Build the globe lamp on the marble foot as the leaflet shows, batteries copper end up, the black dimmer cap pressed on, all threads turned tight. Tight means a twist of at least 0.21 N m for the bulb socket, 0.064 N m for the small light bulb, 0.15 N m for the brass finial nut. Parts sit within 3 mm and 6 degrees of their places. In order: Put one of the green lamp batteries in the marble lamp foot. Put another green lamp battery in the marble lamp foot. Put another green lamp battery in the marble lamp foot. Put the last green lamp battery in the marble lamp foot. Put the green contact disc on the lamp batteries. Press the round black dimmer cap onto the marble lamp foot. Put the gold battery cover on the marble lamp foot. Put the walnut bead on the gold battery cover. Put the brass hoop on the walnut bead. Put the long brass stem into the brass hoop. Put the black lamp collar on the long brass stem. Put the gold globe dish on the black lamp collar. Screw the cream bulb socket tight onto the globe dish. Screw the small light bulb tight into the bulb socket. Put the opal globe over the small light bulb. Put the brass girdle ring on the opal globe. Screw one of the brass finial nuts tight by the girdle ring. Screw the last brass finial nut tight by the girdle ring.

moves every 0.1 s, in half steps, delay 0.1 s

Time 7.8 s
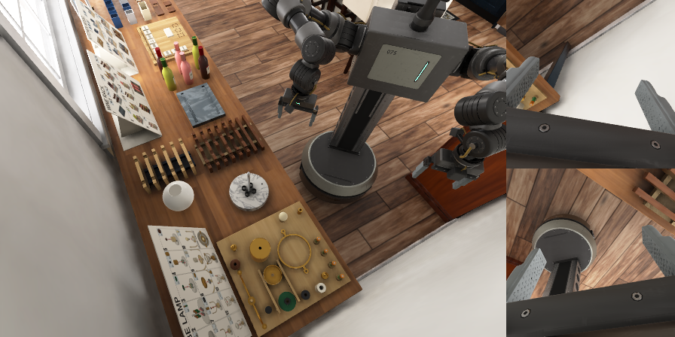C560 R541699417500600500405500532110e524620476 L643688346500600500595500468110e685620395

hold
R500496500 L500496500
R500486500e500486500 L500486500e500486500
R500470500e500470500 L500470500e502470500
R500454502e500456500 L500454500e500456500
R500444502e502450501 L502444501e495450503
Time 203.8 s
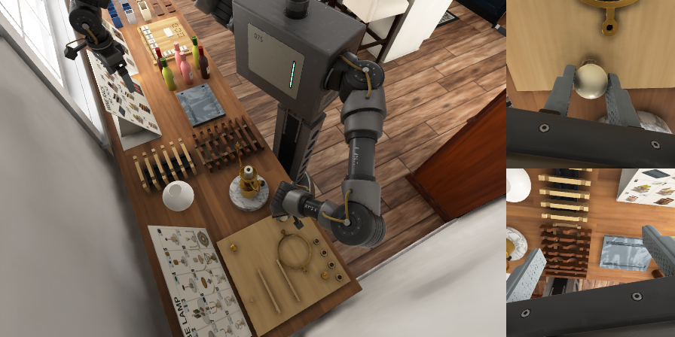C560 R394656421500600500428500569110e403576482 L531759341500600500402500479034e563654300

L498436500
L485418497500494500500
L470408495500488500500e470424495
L449406492500482500500e456418498
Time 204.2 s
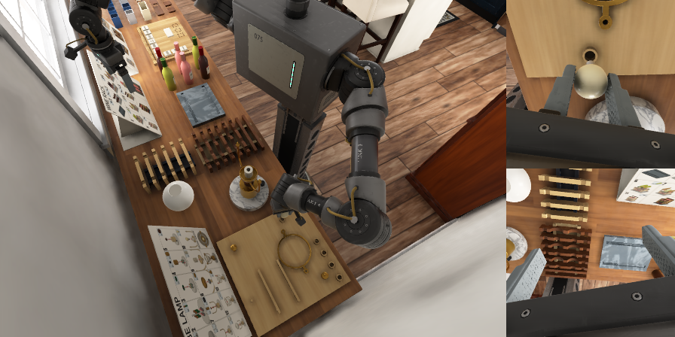C560 R394656421500600500428500569110e403576482 L530746341500600500403500478034e563646298

L436410489500478500500e451418504
L431414488500476498500
L429412488500474498500
L429412488500474500500
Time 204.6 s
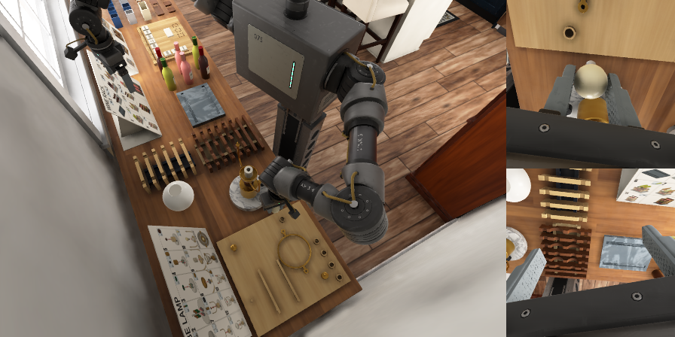C560 R394656422500600500428500569110e403577482 L519728339500600500407499464034e554630299

L431414488500474500500
L431414494502472500500
L430416507502470500500
L439428537500466500500e445440530
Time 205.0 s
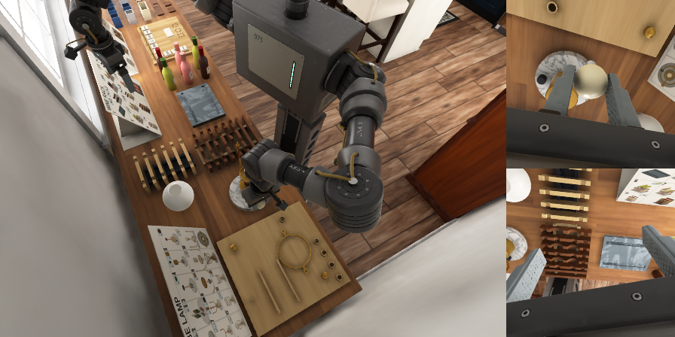C560 R394656421500600500428500569110e403577482 L505711337500600500415500447034e547616302

L454444567500464500500
L475470592500466500500
L491490605500470500500
L502504609500474500500
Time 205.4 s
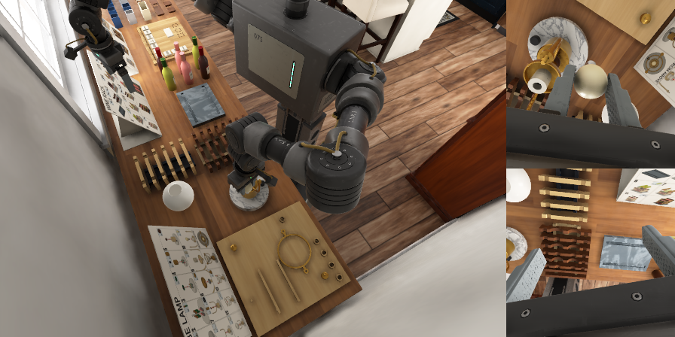C560 R393656421500600500428500569110e403576482 L495699348500600500430500429034e535606308

L506510601502476500500
L506516583502480500500
L506522560502486500500
L504522534500492500500e466514521
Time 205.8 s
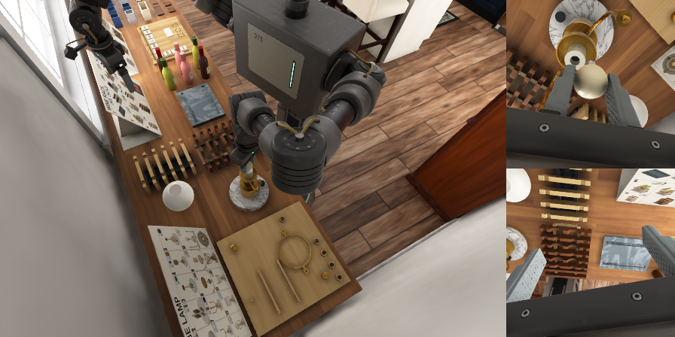C560 R394656422500600500428500569110e403576482 L496701368500600500443500418034e519607318

L501520514e482510511
L501514504
hold
hold
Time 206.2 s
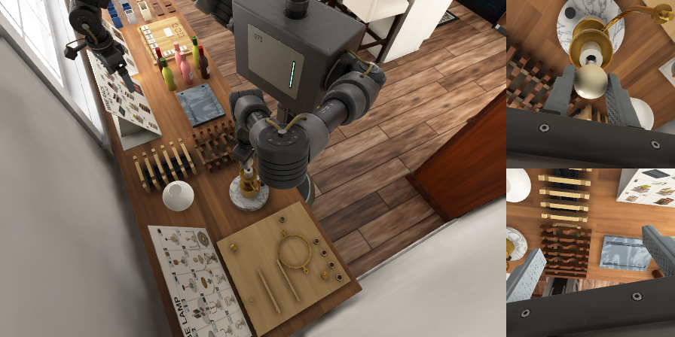C560 R394656422500600500428500569110e403577482 L497705373500600500446500416034e514610321

hold
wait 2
L501502498
L501504498
L502508500
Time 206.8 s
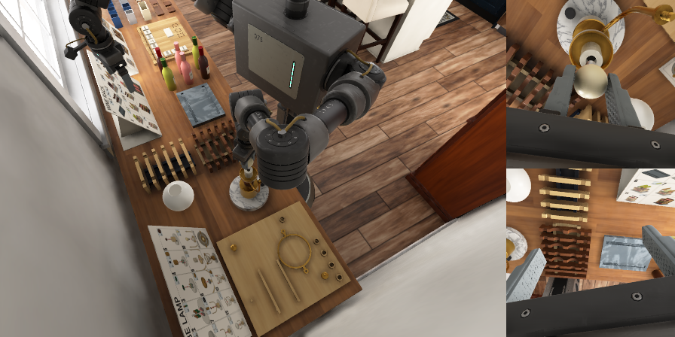C560 R394656421500600500428500569110e403577482 L497705372500600500446500416034e514610321

L500510500
L500510500
L500510500
L500510500
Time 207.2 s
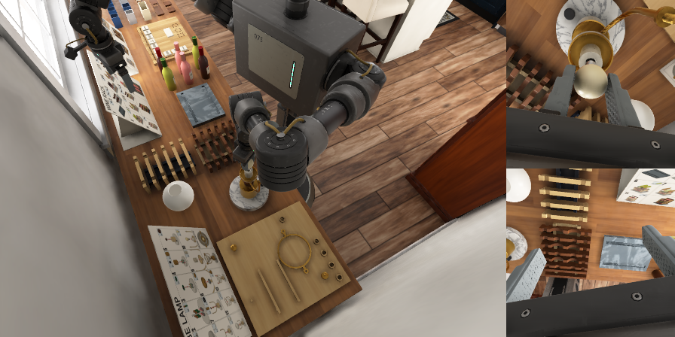C560 R394656421500600500428500569110e403577482 L497707372500600500445500416034e514612320

L500510500
L500508500
L502508500
L500508500
